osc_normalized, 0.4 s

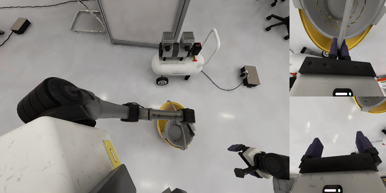R 531 -253 586, 0 0 -100, 0 100 0, 94. L 460 28 376, 0 0 -100, -95 30 0, 8. Base. Camera 188 48 1172, 19 31 -93, 86 -51 0

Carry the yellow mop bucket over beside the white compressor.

[0.000, 0.000, 0.000, 0.000, 0.000, 0.000, -1.00, 0.002, -0.003, -0.033, -0.006, -0.001, -0.002, 0.37, 0.000, 0.000, 0.000]
